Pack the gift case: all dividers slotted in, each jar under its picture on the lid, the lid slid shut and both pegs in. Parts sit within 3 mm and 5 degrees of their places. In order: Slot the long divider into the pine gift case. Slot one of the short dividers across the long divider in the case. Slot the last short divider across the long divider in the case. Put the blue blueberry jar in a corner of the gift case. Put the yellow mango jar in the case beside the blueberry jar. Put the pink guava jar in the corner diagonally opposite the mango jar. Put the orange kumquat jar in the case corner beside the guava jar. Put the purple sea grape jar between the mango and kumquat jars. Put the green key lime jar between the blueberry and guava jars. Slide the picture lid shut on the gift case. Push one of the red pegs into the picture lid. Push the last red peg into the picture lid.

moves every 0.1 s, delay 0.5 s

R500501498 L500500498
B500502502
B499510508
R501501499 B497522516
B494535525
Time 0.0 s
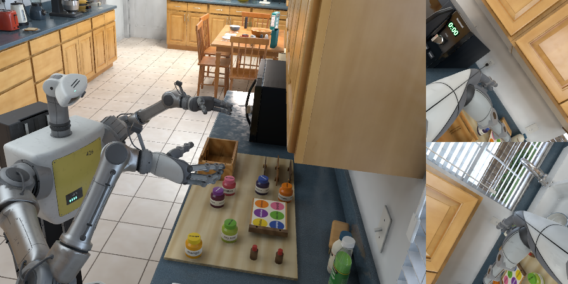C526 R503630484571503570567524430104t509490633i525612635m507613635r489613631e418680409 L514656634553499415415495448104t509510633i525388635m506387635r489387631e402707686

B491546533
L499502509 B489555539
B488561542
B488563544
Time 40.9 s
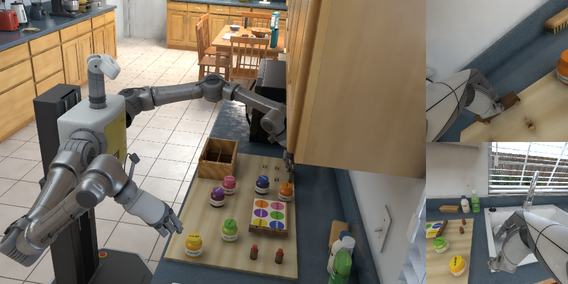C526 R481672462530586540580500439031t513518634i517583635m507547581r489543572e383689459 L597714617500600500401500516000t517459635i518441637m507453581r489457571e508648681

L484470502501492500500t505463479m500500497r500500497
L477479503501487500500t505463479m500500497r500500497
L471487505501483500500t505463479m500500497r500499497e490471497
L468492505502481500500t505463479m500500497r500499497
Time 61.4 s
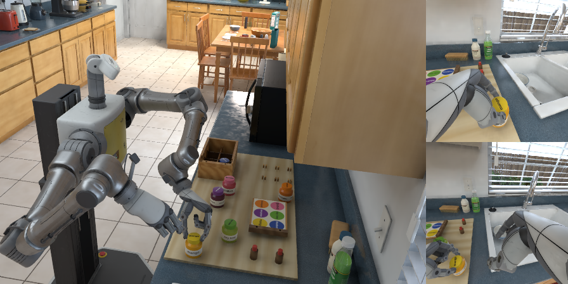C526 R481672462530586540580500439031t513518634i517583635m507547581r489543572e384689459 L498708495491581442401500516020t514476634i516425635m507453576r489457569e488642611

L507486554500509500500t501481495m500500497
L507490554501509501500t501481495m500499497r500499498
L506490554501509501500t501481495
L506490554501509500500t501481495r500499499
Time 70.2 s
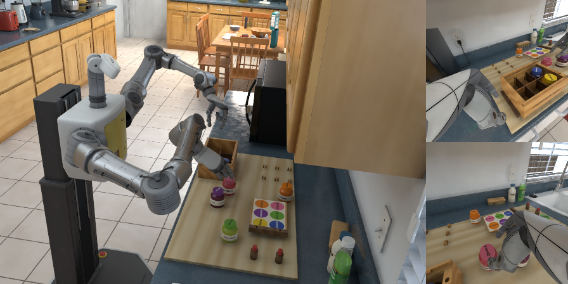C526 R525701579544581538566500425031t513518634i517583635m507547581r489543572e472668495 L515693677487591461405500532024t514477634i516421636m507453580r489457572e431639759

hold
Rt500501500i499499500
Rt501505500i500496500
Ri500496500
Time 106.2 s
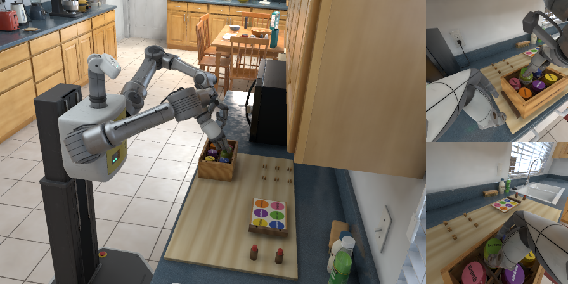C526 R527701631547587516531500405021t514524634i517574635m507548568r489546560e483628570 L515694677487591461405500532024t514477634i516421636m507453580r489457572e431639759

Rt500500499i500501500
Rt500499500
Rt500498500i500501500
hold
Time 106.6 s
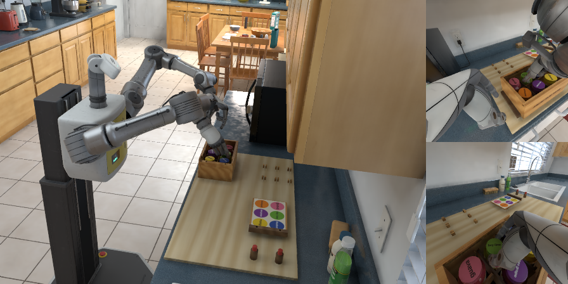C526 R526706631547587516531500405023t514523634i516575635m507548568r489546560e484631571 L515693677487591461405500532024t514477634i516421636m507453580r489457572e431639759

hold
Rt500501500i500501500m500499505r500498505
Ri500502500m500498508
Rm500498508r500499507
Rm500500506r500499506
R496491498m500501504r500499505
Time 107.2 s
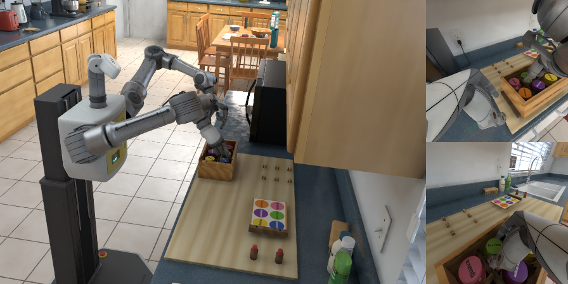C526 R526706631547587516531500405026t514520634i516578635m507548568r489546560e484631571 L515693677487591461405500532024t514477634i516421636m507453580r489457572e431639759

R490478496
R490467491t501504500i500497500m500500502r500500502
R497462483500501500500t501505500i500495500
R504472470500503501500t501505500i500495500
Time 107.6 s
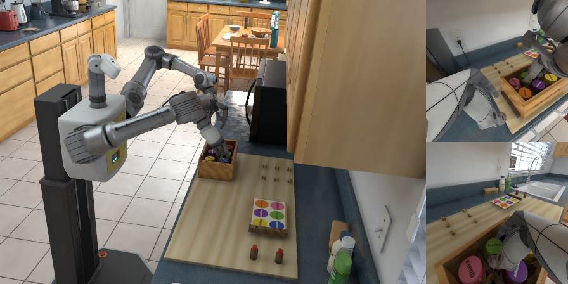C526 R526706631547587516531500405025t514521634i516579635m507546577r489544567e484631571 L515693677487591461405500532024t514477634i516421636m507453580r489457572e431639759

R510490457500506501500t501504500i500496500
R513503450500507501500t500505499i500495499m500500499r500500499
R513507448500507501500t500500501i500499500m499500500r500499500
R512507448499506501500t500501500i500498500r500499500
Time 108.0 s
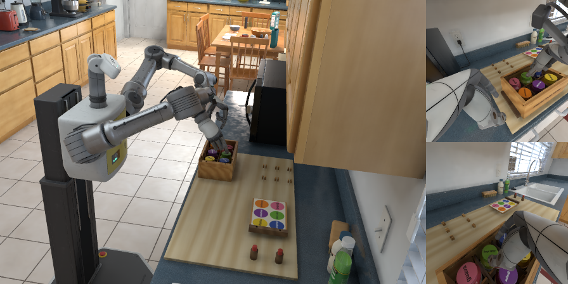C526 R524697629547587516531500405023t514523634i516578635m507547580r489543571e482626568 L515693677487591461405500532024t514477634i516421636m507453580r489457572e431639759

R511507448499507501500t500509498i501491498m500500498r500500498
R512507448500507501500t500501500i499500500m500501500r500501500
R512507447500507501500i499503501
R513507447500507501500
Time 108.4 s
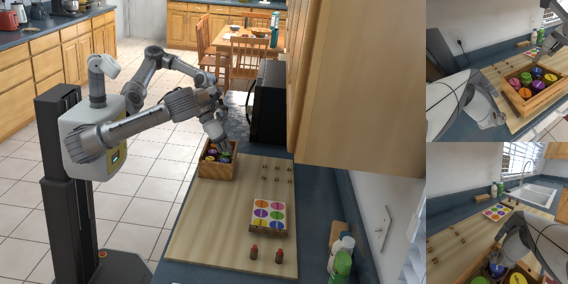C526 R529693611547587512524501403014t515529634i517572635m507547580r489544571e481622555 L515693677487591461405500532024t514477634i516421636m507453580r489457572e431639759

R512507448499507501500m500500501
R512507448499506502500t500499500
R512507448500506501500
R512507447500507501500
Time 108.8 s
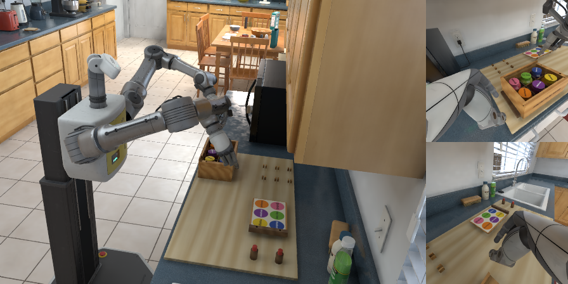C526 R535697589547588508514501401010t516532634i517570635m507547579r489544571e481624538 L515693677487591461405500532024t514477634i516421636m507453580r489457572e431639759

R512507447500507501500
R512507448500507501500
R513507448499507501500
R512507448499507501500
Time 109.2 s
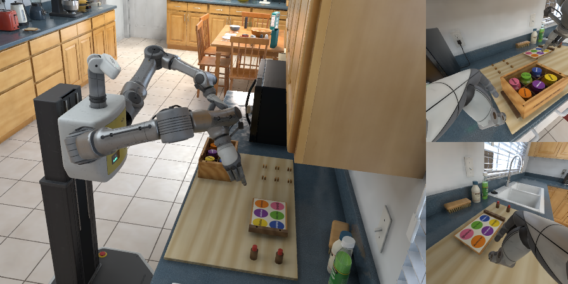C526 R542700567545589503505500400015t515529634i516573636m507547580r489544571e478627524 L515693677487591461405500532024t514477634i516421636m507453580r489457572e431639759

R512506449500506500500
R510505456500505500500
R507503468500504500500
R504502479500503500500
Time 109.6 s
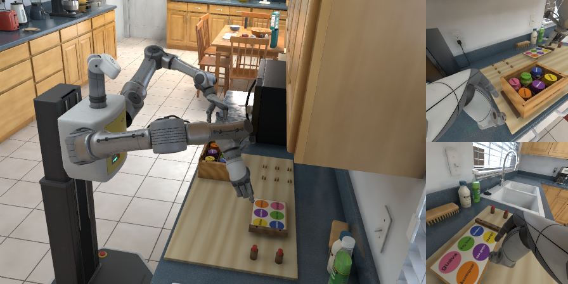C526 R548704545543590498495501400015t515529634i516573636m507547580r489544571e474630512 L515693677487591461405500532024t514477634i516421636m507453580r489457572e431639759

R502501488
R501500493
R499500496
hold
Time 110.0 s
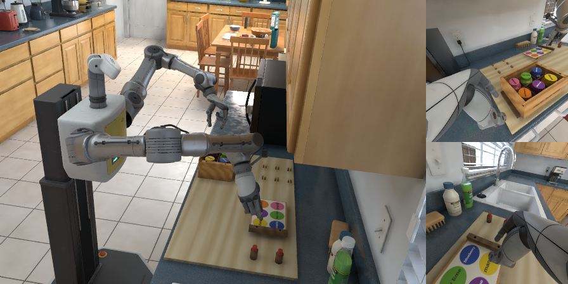C526 R554706525542591495487500401015t515529634i516573636m507547580r489544571e472634505 L515693676487591461405500532024t514477634i516421636m507453580r489457572e430639759

hold
hold
R504511499500501500500
R508522497
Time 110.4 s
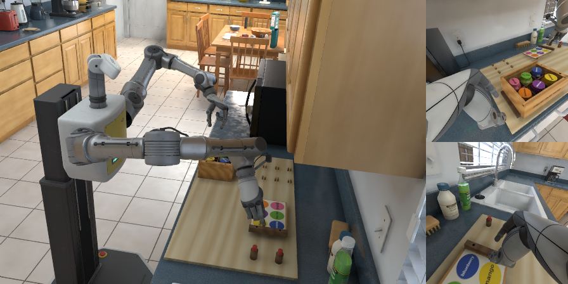C526 R555707520542591494485500401015t515529634i516573636m507547580r489544571e471636503 L515693677487591461405500532024t514477634i516421636m507453580r489457572e430639759

R510526496
R508520496
R503511498
hold
Rt500503500i500495500
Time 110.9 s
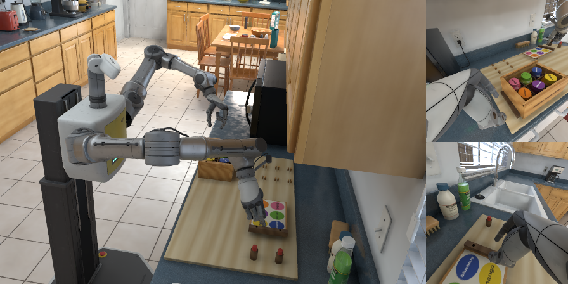C526 R556709520542591494484500401015t515529634i516573636m507547580r489544571e472637503 L515693677487591461405500532024t514477634i516421636m507453580r489457572e431639759

Rt501504500i501494500
Rt501504500i501493499
R499502498499501500500t501504500i501493500
Rt501505500
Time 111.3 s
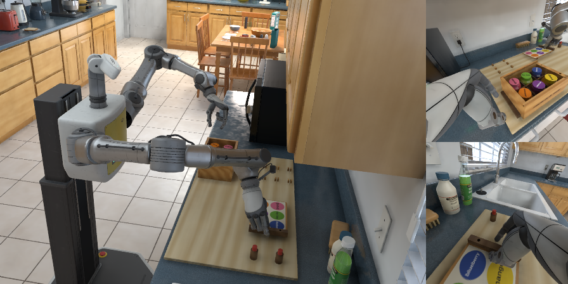C526 R559717519541591494484500401014t515530634i516573636m507547580r489544571e475642505 L515693677487591461405500532024t514477634i516421636m507453580r489457572e431639759

Ri499500500
Rt501506500
Rt501506499
Rt501507500
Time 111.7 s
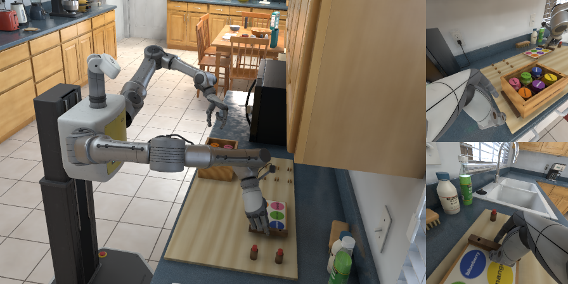C526 R559717520542591494484501401009t515531634i517567636m507547580r489544571e475642505 L515693677487591461405500532024t514477634i516421636m507453580r489457572e431639759

Rt500503499i500497499
Rt502517494i503483494m500500498r500500498
Rt504531486i506469486m500500496r500500497
Rt505540480i508462479r500500497
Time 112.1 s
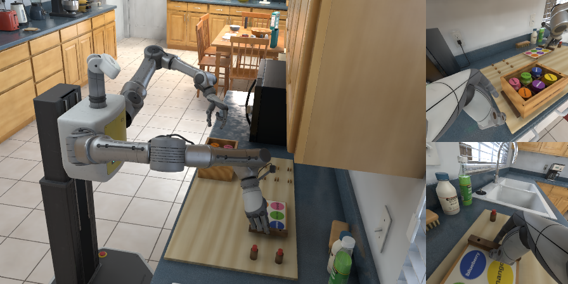C526 R559717520542591493483500401006t516534635i517565636m507547581r489544571e475642505 L515693677487591461405500532024t514477634i516421636m507453580r489457572e431639759

Rt505539480m500500497r500500497
R499493498t505539480m500500497r500500497e500495503
R498479499t505539481m500500497r500500497e497487503
R491466506t505538480m500500497r500501497
R479462516500500499500t505539480m500500497r500501497
R469465525500499498500t505539480m500500497r500501497
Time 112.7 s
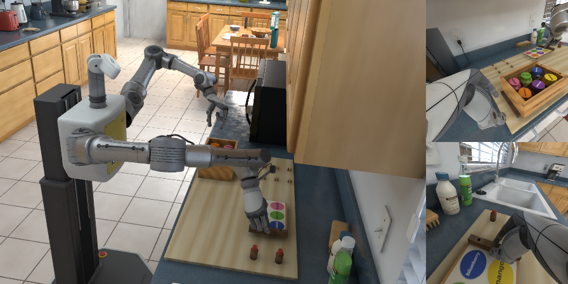C526 R560717520542591493483500401002t516537634i517563635m507548577r489544568e475642505 L515693677487591461405500532024t514477634i516421636m507453580r489457572e431639759

R464471530t505539480m500500497r500501497
R463477532501500499500t505539480m500500497
R462480533501500498500t505538480m500500497r500501499
R460483533t505538480m500501498
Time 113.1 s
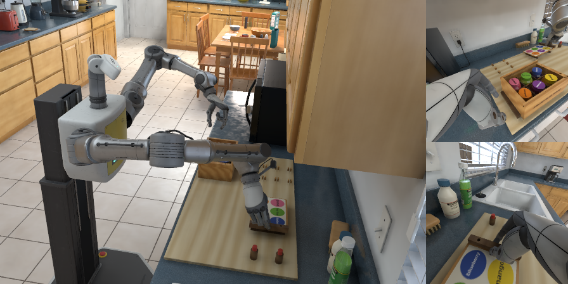C526 R559710520542591493483500401002t516538634i517563635m507548574r489544565e473637506 L515694676487591461405500532024t514477634i516421636m507453580r489457572e430639759

R459487534501500499500t505538480
R459491536501500499500t505538481e500481516
R458496536501500499500t505538481e501478522
R458499536500500499500t505538481e501476526
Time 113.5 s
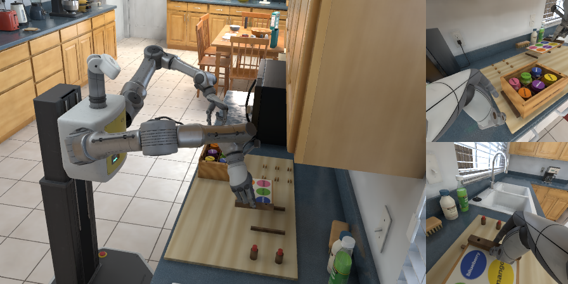C526 R545697532544589493484500401002t516538634i517563635m507548570r489546561e468628505 L515693677487591461405500532024t514477634i516421636m507453580r489457572e430639759

R459501534500500499500t505538480e503479529
R466501528501500499500t505538480e504486524
R476501520t505538481e504494516
R485502511t505538481
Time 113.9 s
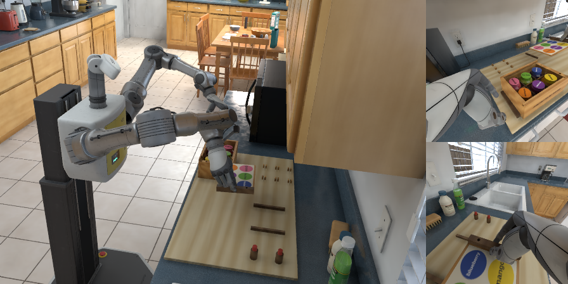C526 R528692546547588494485501401002t516538634i517563635m507549568r489546561e466620508 L515693676487591461405500532024t514477634i516421636m507453580r489457572e431639759

Rt505538481
Rt505538481
Rt505538481
Rt505538481
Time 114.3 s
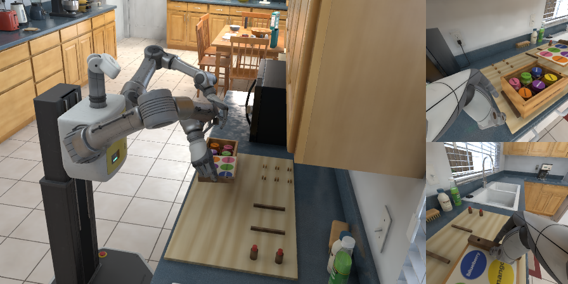C526 R512692560550586494485502401002t516538634i517563635m507549568r489546561e466611518 L515693677487591461405500532024t514477634i516421636m507453580r489457572e431639759

R497499500500501499500t505538481
R496500502498503499500t505538481e503496512
R496504502498503499500t505538481e503493517
R497510501t505538481e504497514
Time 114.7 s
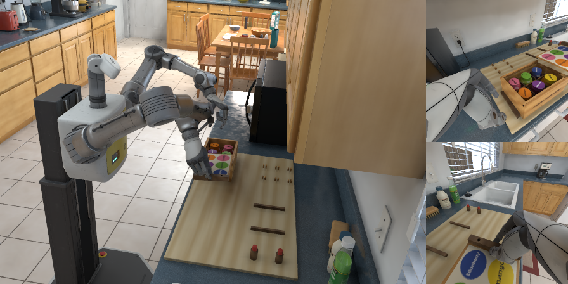C526 R508692562549587494485502401002t516538634i517563635m507549568r489546561e467611521 L515693676487591461405500532024t514477634i516421636m507453580r489457572e431639759

R496511500t505538481e504501507
R494507499t505538481
R494504499500500501500t505538481
R496504499500500502500t505538481
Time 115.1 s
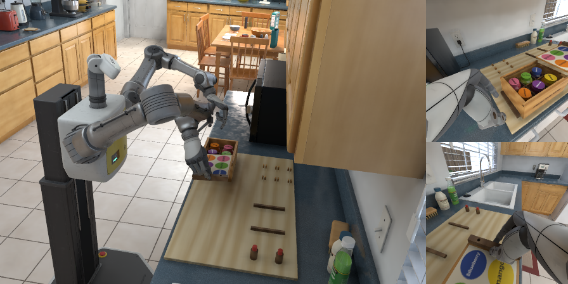C526 R508693563550586492482501402002t516538634i517563635m507549568r489546561e467610523 L515693676487591461405500532024t514477634i516421636m507453580r489457572e431639759

R499506499501500504500t505538481
R502506499502500506500t505538481
R503504501502500506500t505538481
R502501506t505538481
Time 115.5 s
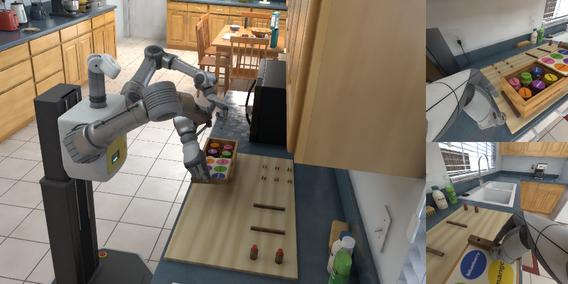C526 R506697563550586491482500402002t516538634i517563635m507549568r489546561e468609526 L515693677487591461405500532024t514477634i516421636m507453580r489457572e431639759

R501499511t505538481
R501499514t505538481
R501499512t505538481
Rt505538481
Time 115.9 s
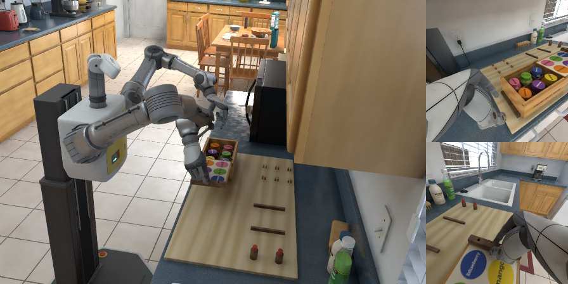C526 R507699563544589492481500402002t516538634i517563635m507549568r489546561e469611526 L515693677487591461405500532024t514477634i516421636m507453580r489457572e431639759

Rt505538481
Rt505538481
R499499499t505538481
R500499507t505538481
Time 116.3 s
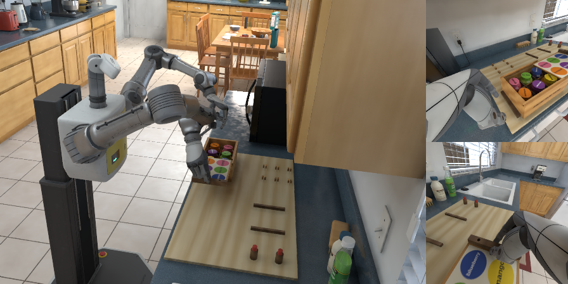C526 R507700568543590492482500402002t516538634i517563635m507549568r489546561e471612529 L515693677487591461405500532024t514477634i516421636m507453580r489457572e431639759

R503499519t505538481
R505500530t505538481
R506500537t505538481
R506500539t505538481
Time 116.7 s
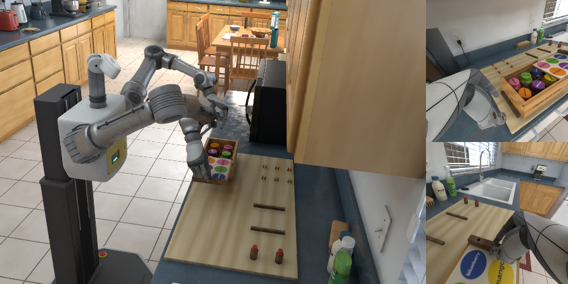C526 R508700569543590492482500402002t516538634i517563635m507549568r489546561e472612530 L515693676487591461405500532024t514477634i516421636m507453580r489457572e431639759

R506499538t505538481
R506499538501500499500t505538481e507505537
R506500538t505538481e504503539
R505500535t505538481e499499539
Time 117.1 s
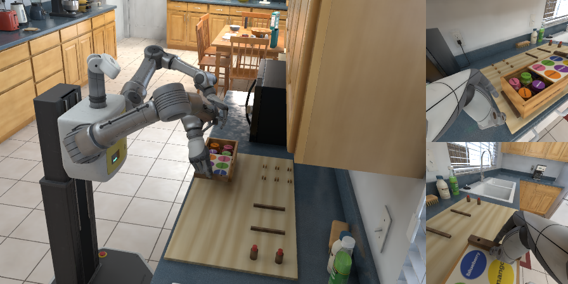C526 R509700578543590492481500402002t516538634i517563635m507549568r489546561e474613537 L515693677487591461405500532024t514477634i516421636m507453580r489457572e431639759

R504499528t505538481e497498533
R503499520t504535484i507466482m500500499e499501523
R502499515t504533485i507467483r500501499e501504516
R501500510t502518494i503482493
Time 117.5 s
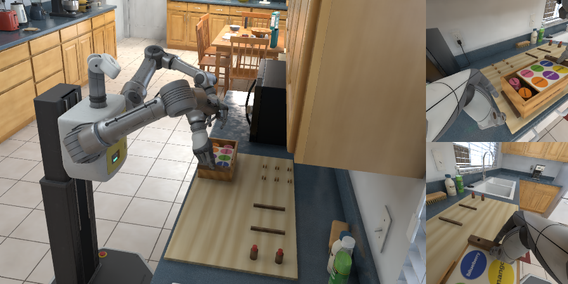C526 R512700595543590492481500402002t516538634i517563635m507549568r489546561e478616552 L515693677487591461405500532024t514477634i516421636m507453580r489457572e431639759

Rt500501500i501500500m500500501r500499500
Rt500499500i501500500r500499501
Ri500499500
Rt500499499i500499499
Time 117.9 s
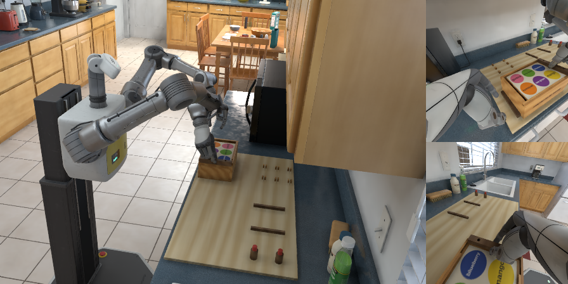C526 R514700607543590492481500402002t516538634i517563635m507549568r489546560e477615566 L515693677487591461405500532024t514477634i516421636m507453580r489457572e431639759

Rt500498500i500499499
Rt499494500i499503499
R499499499t499493500i499504499m500500502r500498505
Rt499493501i499504500m500497505r500497507
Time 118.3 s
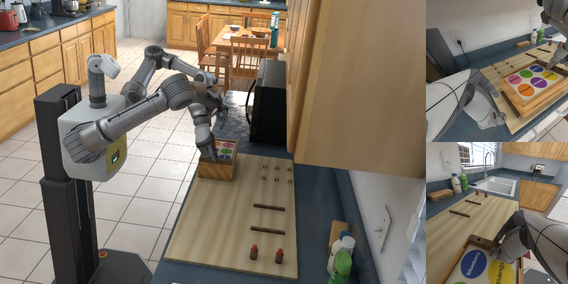C526 R514700609543590492481501402005t516537634i518566636m507549568r489546560e477616568 L515693676487591461405500532024t514477634i516421636m507453580r489457572e431639759

Rt499495501i499501500m500496507r500498507
Ri500499501m500499507r500500505
Rr500500503
Rm500501504r500500502
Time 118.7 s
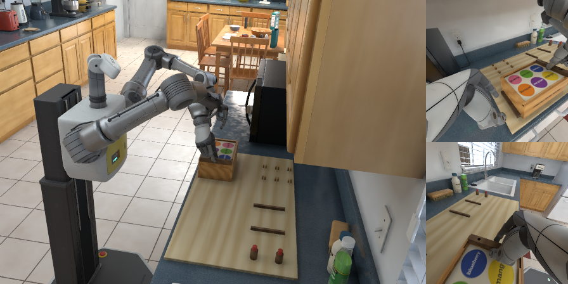C526 R514700609543590493481501402008t516534633i517568635m507549568r489546561e477616568 L515693677487591461405500532024t514477634i516421636m507453580r489457572e431639759

hold
Rt500499501r500500501
R497492498t500498501i500501500m499501501
R494479496
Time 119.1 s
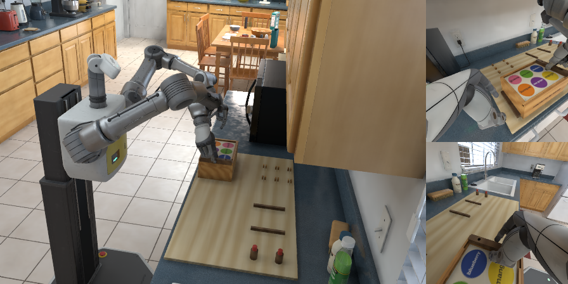C526 R514700609543590493481501402012t515530634i516571636m507546576r489544570e477616568 L515693677487591461405500532024t514477634i516421636m507453580r489457572e431639759

R495476484500498500500t500501500
R501486464500494500500
R507497449500492500500t500502499
R510502443500492500500
R510503444499492500500
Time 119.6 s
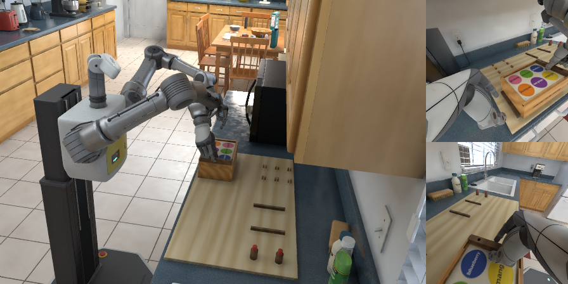C526 R514699609543590493481501402013t515529635i517570636m507547580r489543571e477615568 L515694677487591461405500532024t514477634i516421636m507453580r489457572e431639759

R509503446499492500500e489497453
R509503446499492501500e486498454
R509502445500492500500
R510503444500493500500
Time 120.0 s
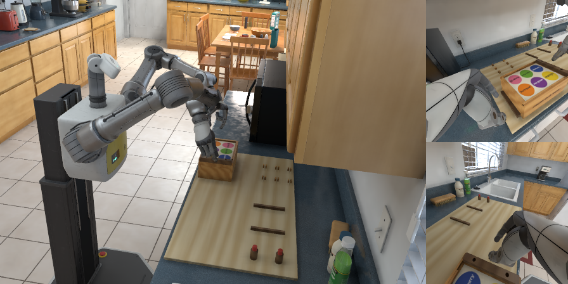C526 R515693596544590496489501401013t515530635i517571636m506547580r489543571e474610554 L515693677487591461405500532024t514477634i516421636m507453580r489457572e431639759

R510503444499493500500
R510503445499492500500
R509502445500492500500
R509502445500492500500e473508460
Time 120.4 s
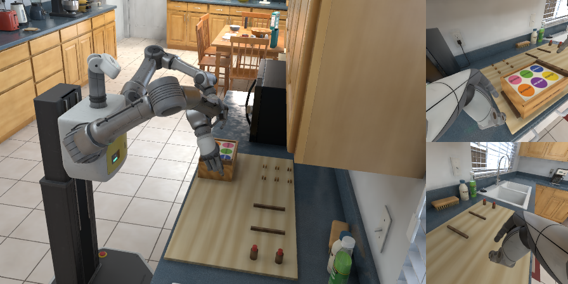C526 R521695573543590501501501400012t515531634i517571636m506547580r489543571e469608532 L515693677487591461405500532024t514477634i516421636m507453580r489457572e431639759

R509503445499492500500e473509464
R510503446499492499500e473511466
R510503445500492499500e472514467
R510503445500492500500e473515469
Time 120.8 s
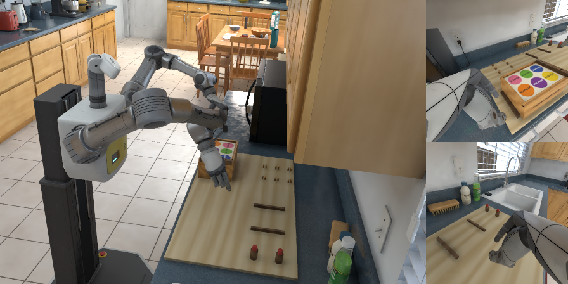C526 R526697550543590506513500401012t515531634i517571636m506547580r489543571e461610511 L515693676487591461405500532024t514477634i516421636m507453580r489457572e431639759

R510502445500493500500e475515473
R510502446500493499500e477515477
R510502446500492499500e479515480
R508502455500493499500
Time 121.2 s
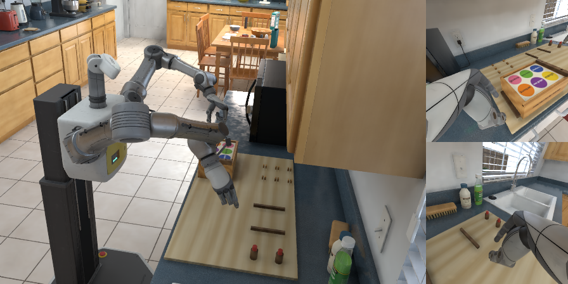C526 R531698528541591510525500403012t515531634i517571636m506547580r489543571e449614494 L515693677487591461405500532024t514477634i516421636m507453580r489457572e431639759

R505501468500496499500
R503500481500498499500
R502499489500498500500
R501499493
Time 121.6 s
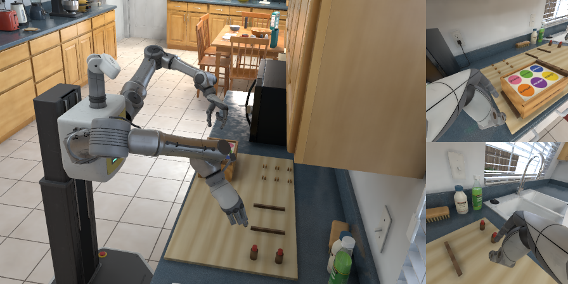C526 R536700505539591515536500407012t515531634i517571636m506547580r489543571e438621481 L515693676487591461405500532024t514477634i516421636m507453580r489457572e431639759

hold
hold
hold
hold
